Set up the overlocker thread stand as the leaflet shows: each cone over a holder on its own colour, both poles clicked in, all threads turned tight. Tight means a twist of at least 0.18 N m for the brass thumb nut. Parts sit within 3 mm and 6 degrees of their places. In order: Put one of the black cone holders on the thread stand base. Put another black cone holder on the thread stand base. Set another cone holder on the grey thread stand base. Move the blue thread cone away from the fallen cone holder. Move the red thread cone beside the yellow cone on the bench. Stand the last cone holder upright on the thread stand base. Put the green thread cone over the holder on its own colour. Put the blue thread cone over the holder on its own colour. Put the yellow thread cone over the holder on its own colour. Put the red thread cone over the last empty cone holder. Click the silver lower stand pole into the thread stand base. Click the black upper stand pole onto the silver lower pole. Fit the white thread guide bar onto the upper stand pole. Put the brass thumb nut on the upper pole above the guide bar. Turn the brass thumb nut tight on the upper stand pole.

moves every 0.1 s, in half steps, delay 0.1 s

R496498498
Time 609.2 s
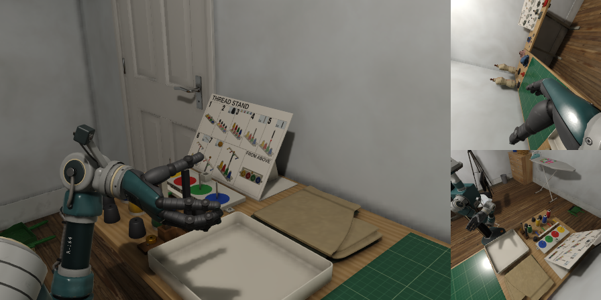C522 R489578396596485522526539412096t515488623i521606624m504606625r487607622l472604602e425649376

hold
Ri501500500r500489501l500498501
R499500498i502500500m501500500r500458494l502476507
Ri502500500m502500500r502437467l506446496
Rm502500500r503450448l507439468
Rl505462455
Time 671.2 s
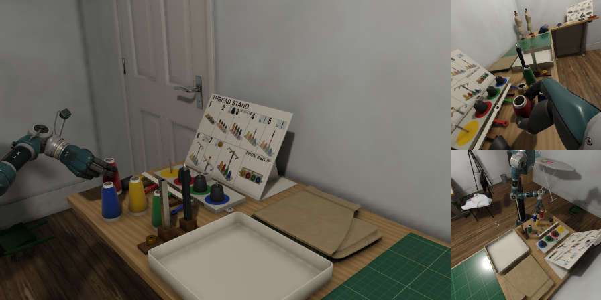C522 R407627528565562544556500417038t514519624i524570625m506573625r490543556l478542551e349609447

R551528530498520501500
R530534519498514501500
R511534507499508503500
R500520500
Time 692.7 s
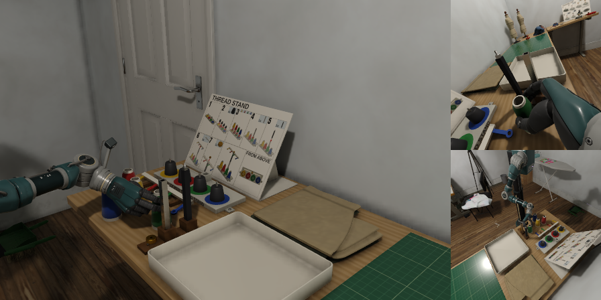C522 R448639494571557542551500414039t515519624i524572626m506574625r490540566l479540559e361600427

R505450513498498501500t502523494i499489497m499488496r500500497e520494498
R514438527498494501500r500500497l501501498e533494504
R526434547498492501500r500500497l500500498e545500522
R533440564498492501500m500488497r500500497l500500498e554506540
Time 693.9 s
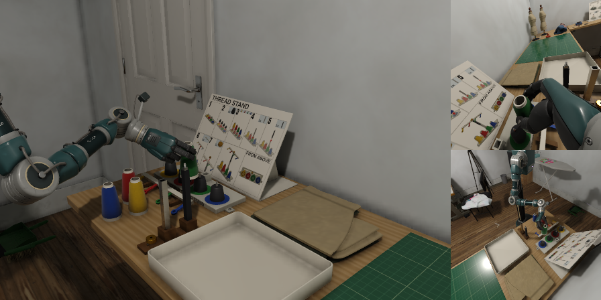C522 R467616532561561550564500423037t515521624i524571625m506573625r490541557l478542551e386601455

R522500545e518492543
R512506528e511496526
hold
R499498503
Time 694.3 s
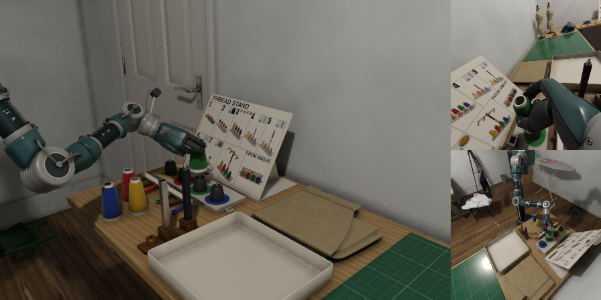C522 R473616542559562551566499425037t515521624i524571625m506573625r490542556l478542551e390599464

hold
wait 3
R496498498
R495498496
hold
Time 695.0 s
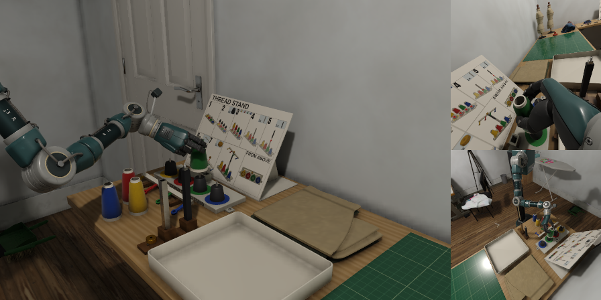C522 R473616543559562552566499425037t515521624i524571625m506573625r490542556l478542551e391599465

hold
hold
R499498503
R499500505
R498502504
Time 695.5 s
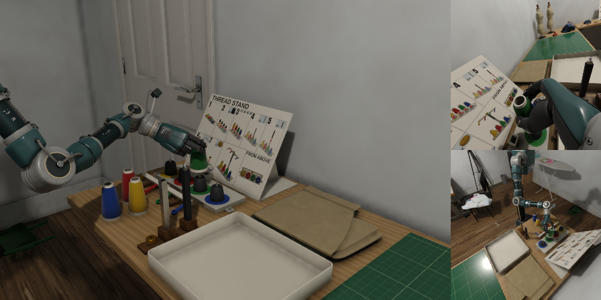C522 R473616543559562552566500425037t515521624i524571625m506573625r490542556l478542551e390599465

R497506499
R497516499
R497532499
R497550499
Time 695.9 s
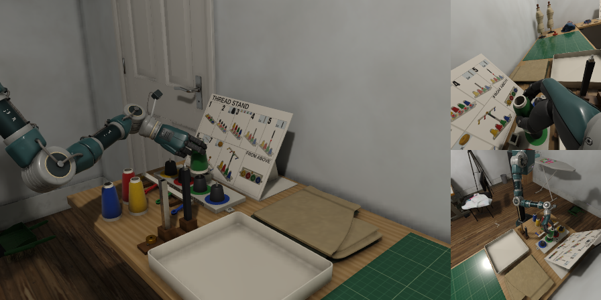C522 R473618543559562552566500425037t515521624i524571625m506573625r490542556l478542551e390600465

R497560499
R496558500
R496550500e497500502
R497532499500498500500e502498499
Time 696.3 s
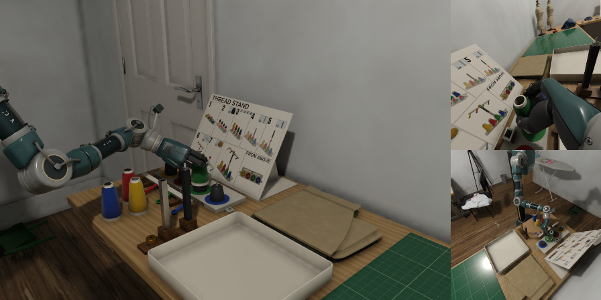C522 R473630543559562552566500425037t515521624i524571625m506573625r490542556l478542551e387601467

R499516498t501517496i499492498m500491497r500501500
Rt500506499i500497499m500497499
Rt500499500i500501500m500501500r500499500
R497498499t500499500i500501500r500499500
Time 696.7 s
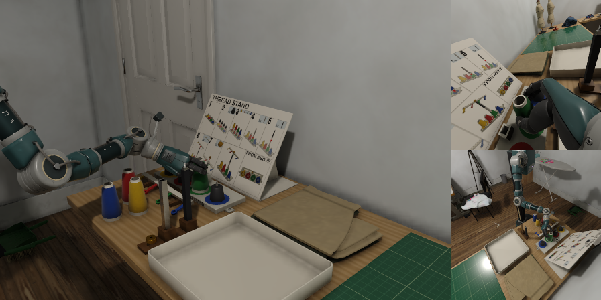C522 R473635543559562552567500425038t515520624i524572625m506574625r490543556l478542551e387601466

Rt500499500i500502500m500502500
Rt500498500i500502500m500502500
Rt500496500i500505500m500505500r500500501l500499501
Rm500503500r500498503
Rr500499506l501498505
R496496498i500503500m500501500l501499504
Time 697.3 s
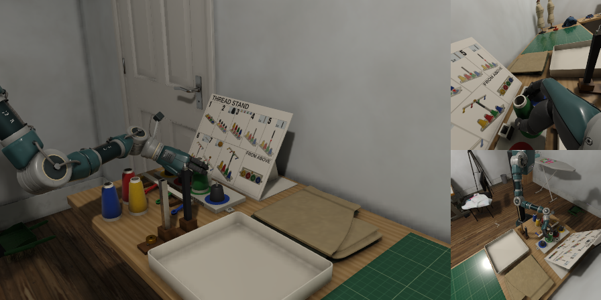C522 R473635543559562552567500425048t516515624i524577625m506579626r490541557l478541552e387601466

R488486491t500497500i500504500m500503500r500500503l501498504
R478472483r500500502l500500504
R458460469500502500500r500500502l500500504
R438452458500504500500m500501500r500500502
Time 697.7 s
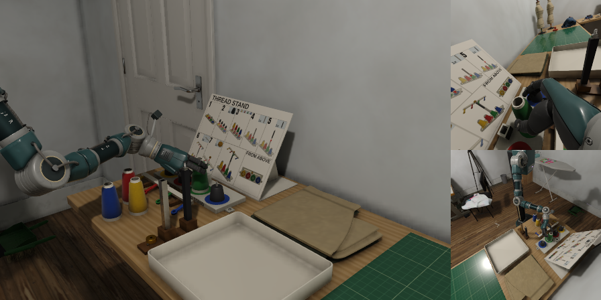C522 R471632542558562552567500426054t515513624i524581625m506581625r490540563l479539557e386602464

R419456453502506499500r500500502e466508446
R409462449501508497500r500500502e461508446
R404474448499510498500e453510449
R401482447500510500500e445510451
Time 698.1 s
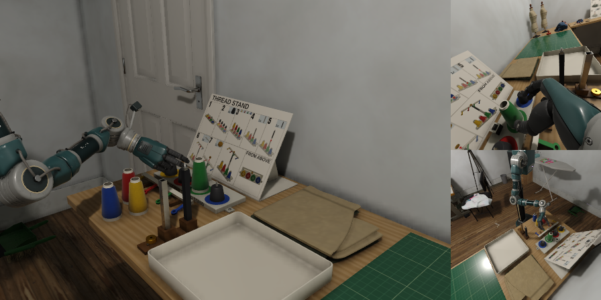C522 R456623532561562550564500423055t515512624i524582625m506582625r490540565l479539560e379604452

R398490449500508500500e441506451
R396496450500508500500e438504453
R397500452500508500500e436502454
R397502452499508498500e434498455
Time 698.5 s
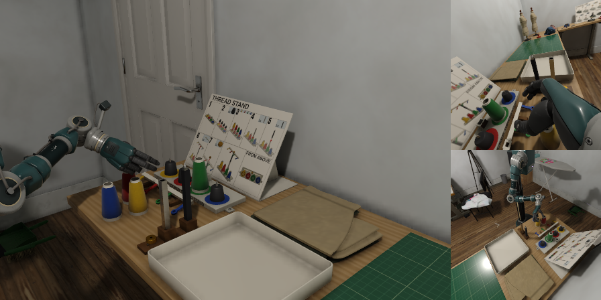C522 R435620520563562546559500419055t515512624i524582625m506582625r490540566l479539560e367605442

R397504452501508497500
R397504452502508499500e415490458
R405506457500508500500e419488462
R415508462500506500500e437484465
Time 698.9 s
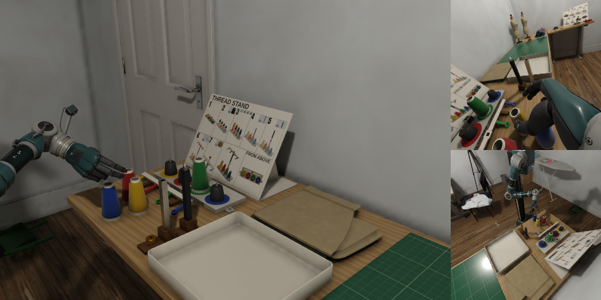C522 R414620509566562542554500416055t515512624i524582625m506582625r490540566l479539560e351604432

R440512473500504500500e460486472
R463512485e476490484
R483508494e490494494
Re497498499
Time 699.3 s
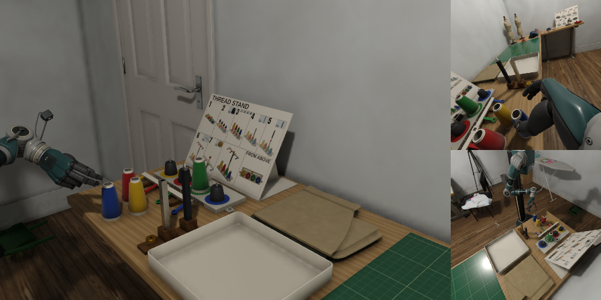C522 R401622502568562540551500414055t515512624i524582625m506582625r490540566l479539560e341601426

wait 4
R499500503
hold
R499502503
hold
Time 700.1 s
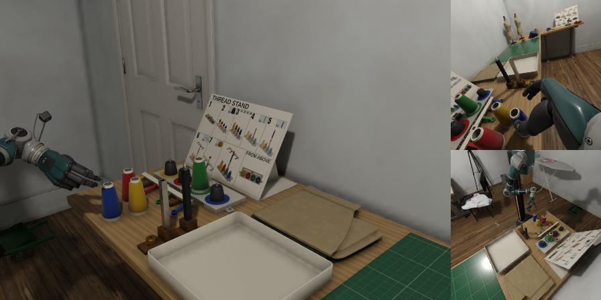C522 R400622502568562540551500414055t515512624i524582625m506582625r490540566l479539560e341601426

hold
R498498501
R502506503
R509518507
R517534513
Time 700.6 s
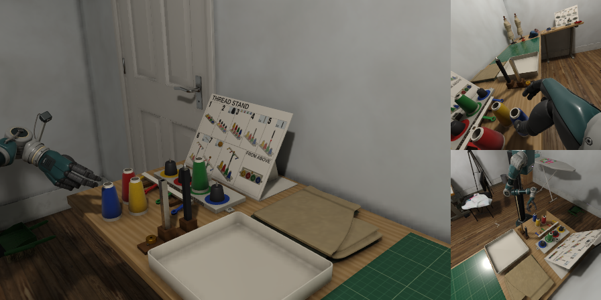C522 R400623503568562540551500414055t515512624i524582625m506582625r490540566l479539560e341601426

R525548518
R526552520e519510521
R521546516e518508519
R516534511t500505500i499495500m500495500e514506515
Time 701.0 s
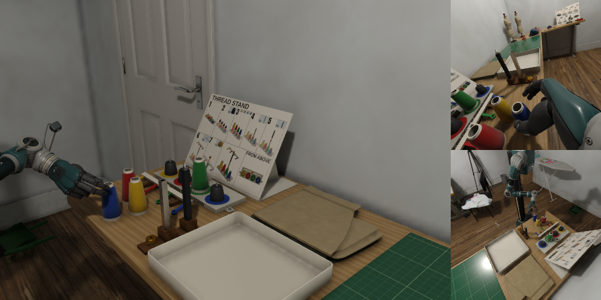C522 R405632506568561540551500414055t515512624i524582625m506582625r490540566l479539560e343603430

R510524508
R506514506t499505500i500495500m500495500
Rt499504500i500495500m500495500
Rt500504500m500495500
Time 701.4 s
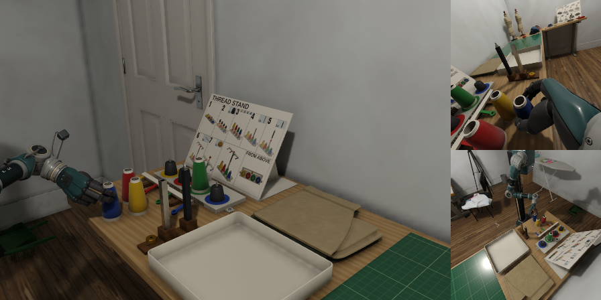C522 R408638508568561540551500414046t515516624i523577625m506577625r490540566l479539560e345604432

Rt500504500i500496500m500495500
Rt500499500i500496501m500500499
hold
Ri500495500
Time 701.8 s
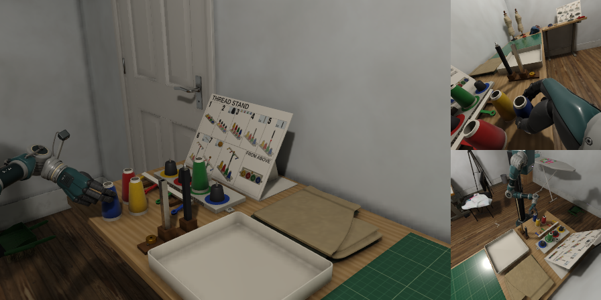C522 R408638508568561540551500414041t515518625i524572625m506574626r490540566l479539560e345604432

R495492499t501506499i500498499m500497500
R491478496t501512498i499496498m500495499r500500497l500500498
R489454493t501512498m500495499l501500497
R488426491i499495499m500495499r500500497e502494487
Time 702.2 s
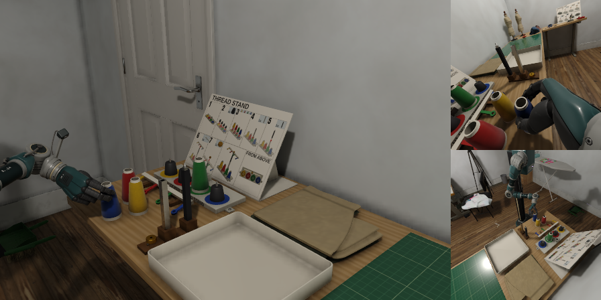C522 R407636507568562540551500414038t515519624i524570625m506573625r490540565l479539559e345604432

R497406490498500501500t501512498i500494499m500494498r500500497l501501497e511496491
R513398495498498501500t501514498i500493499m500493498r500500497e520500502
R533400501t501516497i499492498m499492498r500500497l500500498e534508517
R551406507t502518496i499491498m499491498r500500497l500500498e544514535
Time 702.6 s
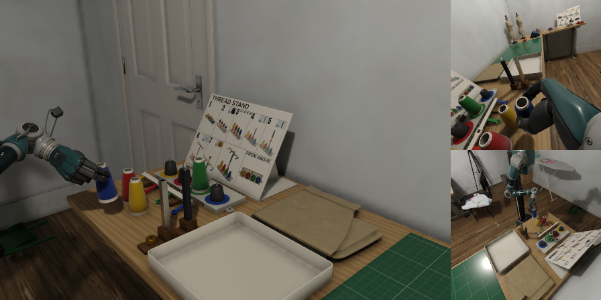C522 R407618506567563540552500415036t515520624i524569625m507573625r490540561l479540555e346603430

R568414513500498500500t502520495i499490498m499490497l500500498e533522555
R578426519498498501500m500490497r500501497l500501498e539520565
R584436520l500501498e542518575
R592446522498498501500e548514576
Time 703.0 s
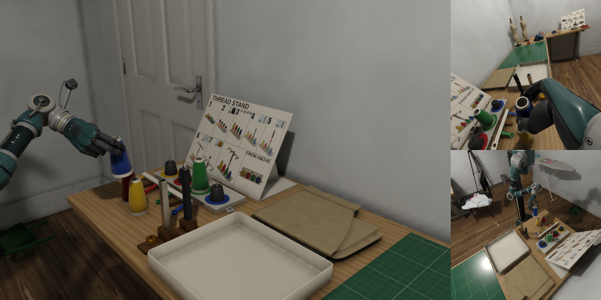C522 R421600509565564541553500415035t515521624i524569625m506573625r490541558l479540553e354607441

R597462522r499501499l500501499e558506566
R600476524500498500500e569494550
R603492525e568488536
R603508525500498500500r500502499e561486529
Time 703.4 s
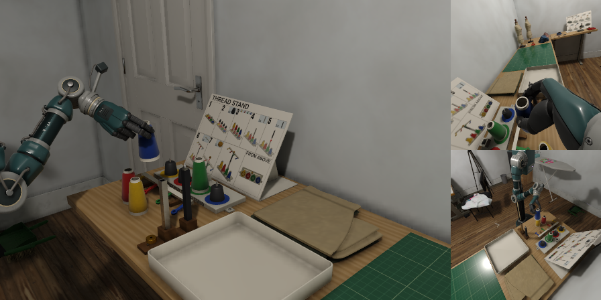C522 R442592514564565542555500416035t515521624i524569625m506573625r490542556l478542551e366608455

R599526523e550486522
R594542521500498500500e541486518
R589552521500498500500e537486515
R587558521498498501500
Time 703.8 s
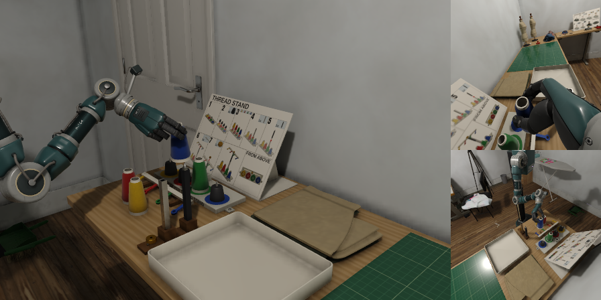C522 R464597520563565542556500417035t515521624i524569625m506573625r490543556l478542551e377605461

R582560521498498501500
R574560519500496500500
R557552513
R535542507
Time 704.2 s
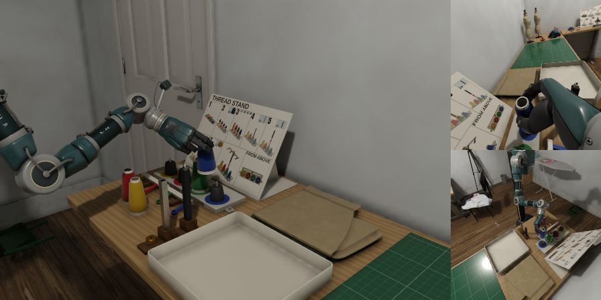C522 R482609525562566543557500418035t515521624i524569625m506573625r490543556l478542551e385602467

R516526504
R503512501
hold
hold
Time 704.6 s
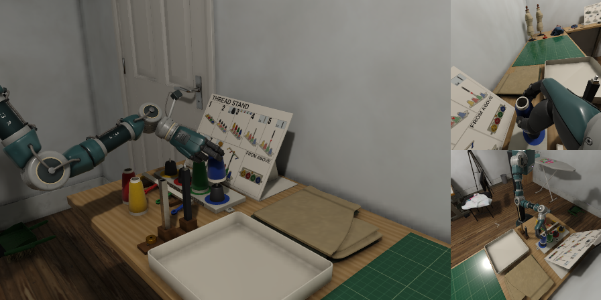C522 R488616526562566543558500418035t515521624i524569625m506573625r490543556l478542551e386601468

hold
hold
hold
R496496498
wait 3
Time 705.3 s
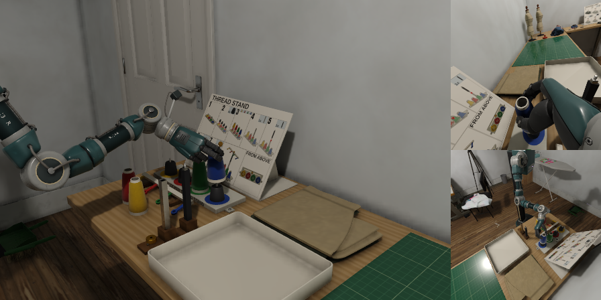C522 R487616526562566543558500418035t515521624i524569625m506573625r490543556l478542551e386602468

R499498503498500504500
R503498505496500509500
R502500503
R498506501498500504500
R496518498e504498495
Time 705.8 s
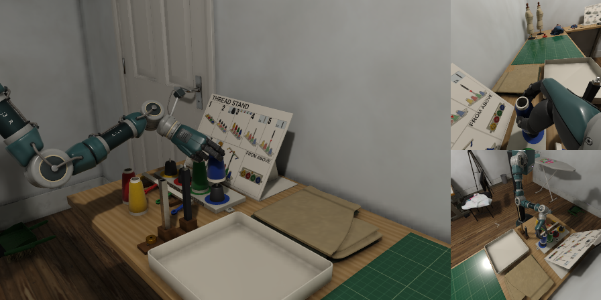C522 R488616527559569542557501418035t515521624i524569625m506573625r490543556l478542551e388601470

R497530499
R497544499
R496554500
R497554499
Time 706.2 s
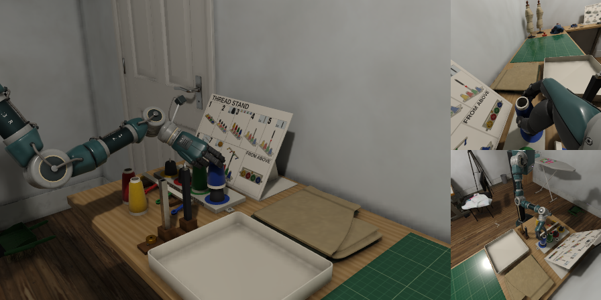C522 R488623526559570541557500418035t515521624i524569625m506573625r490543556l478542551e387601470

R497548499
R497532499t501519496m500489496
R496516500t501515497i499493498m500492497
R497504499t500505499i500498499m500497499
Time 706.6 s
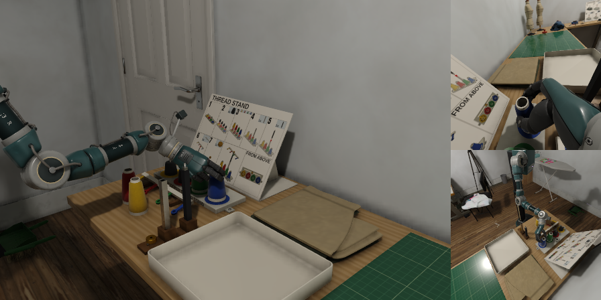C522 R488633526559570541557500418035t515521624i524569625m506572625r490543556l478542551e385602471

R497500499500498500500t500499500i500501500m500501500
Rt500499500i500501500m500501500
Rt500499500i500502500m500502500
Rt500498500i500502500m500502500
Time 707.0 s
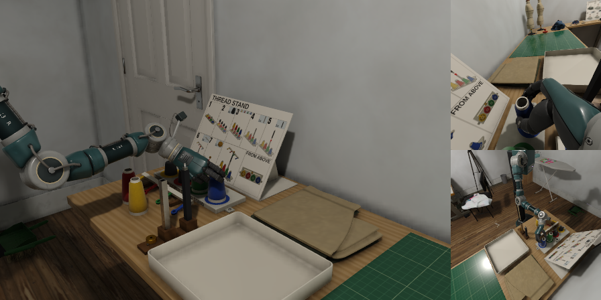C522 R488634526558570542558500419040t515518624i524571625m507574625r490543556l478542551e385602470

Rt500496500i500506500m500505500r500499501l500499501
Rt500496500i500507500r500499502l500500503
Rt500498500m500502500r500498506l500498505
R494496497t500499500i500503500m500501500r500499504l500499503
R483494491t500497500i500504500m500503500r500498506l501498504
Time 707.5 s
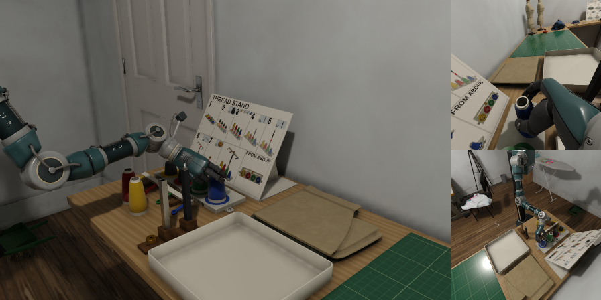C522 R488634526558570542558500419049t515515624i524578625m507579625r490542558l478541554e385602470

R468490484r500499505e486508473
R445484477501500497500l501499503
R424480470502498496500
R406480470504496495500r500500501
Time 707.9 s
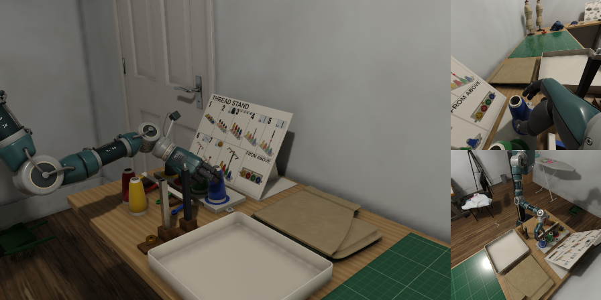C522 R482632524559569542558500419055t515512624i524582625m507582625r490540565l479539558e381604465

R398480470503496494500l500500501e431516439
R396482473503496494500e429510440
R395482476504496495500e427506443
R394484479504496495500e430500444
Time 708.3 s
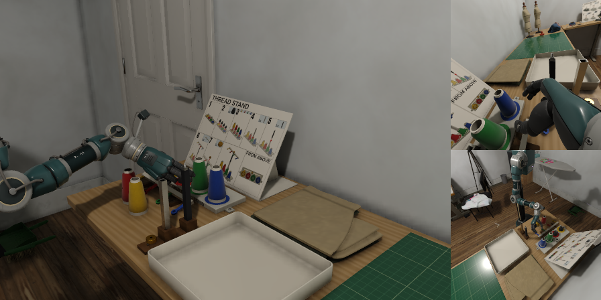C522 R461627517560566545561500420055t515512624i524582625m507582625r490540566l479539560e366608452

R394484479503496494500e449488430
R394484479503496494500e459482427
R396486480503496494500e471476427
R402488484504496495500e468476438
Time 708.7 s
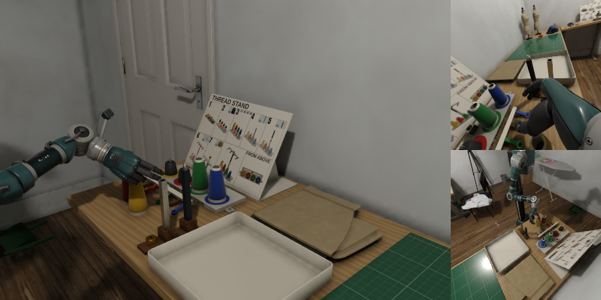C522 R439624512561562549563500422055t515512624i524582625m507582625r490540566l478539560e354606438

R416492487504496495500e461480453
R438500493e473486470
R460506498501498497500e492490479
R482506501e503494489
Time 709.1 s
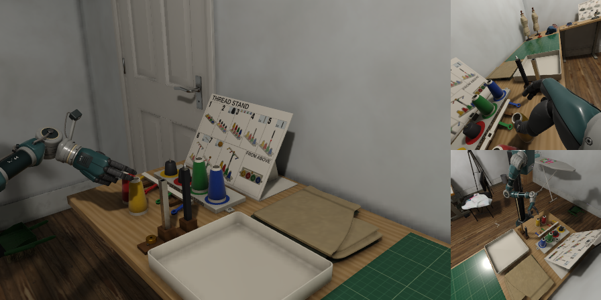C522 R421622509562559552564500423055t515512624i524582625m507582625r490540566l478539560e347602428

hold
hold
hold
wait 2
R499500503
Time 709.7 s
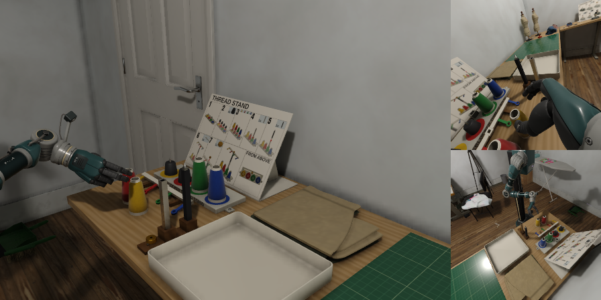C522 R419622509562559552565500424055t515512624i524582625m507582625r490540566l478539560e347601427

hold
hold
R498500501
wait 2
R504512507
R510528513
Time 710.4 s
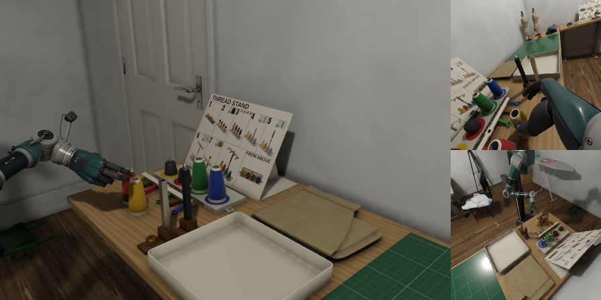C522 R419623509562559552565500424055t515512624i524582625m507582625r490540566l478539560e347601427

R517544520
R521552524
R520550523e519510524
R517542518t500503500i499497500m500498500
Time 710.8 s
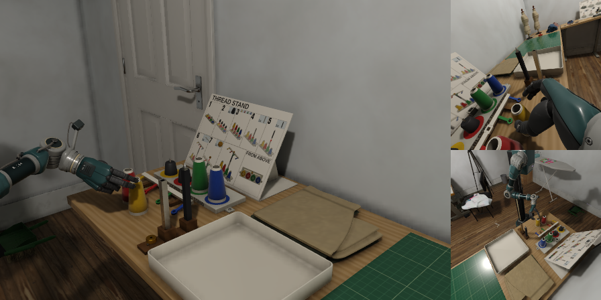C522 R423631513562559552565499424055t515512624i524582625m507582625r490540566l479539560e348604431

R513530513t500505500i499495500m500496500
R506518510t500505500i500495500m500496500
R500510504t500504500i500495500m500496500
Rt500504500i500495500m500496500
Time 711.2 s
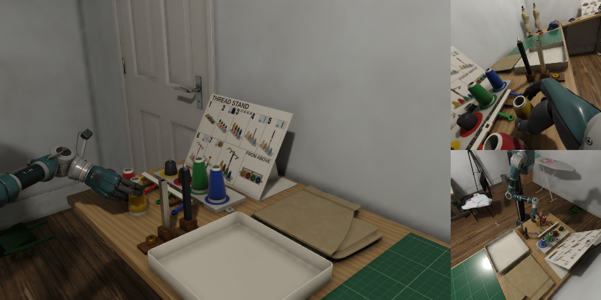C522 R426638516562559552565499424047t515516624i523578625m507578625r490540566l478539560e351605435

Ri500495500m500496500
Rt500504500i500495500m500496500
Rt500499500i500501500m500501500
Rt501508499i500498499m500498499r500500499l500500499
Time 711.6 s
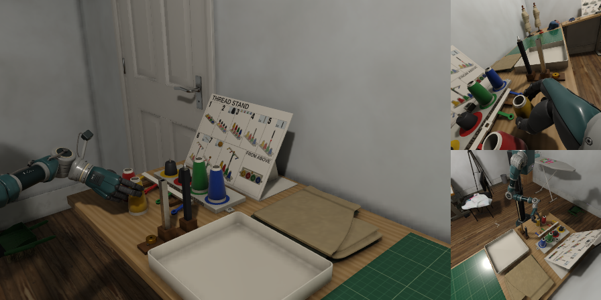C522 R426639516562559552565499424041t515518624i524573625m507575625r490540566l478539560e351605435

R498496501t501517497i499493499m499494498r500500497l501500497
R500484500t502521495i499490498m499490497
R501466502500498500500i499490498r500500497l501501497
R508444509500494500500t502520495i499488497m500488497r500500497l501501497e520498495
R520430518498492501500r500500497e536498502
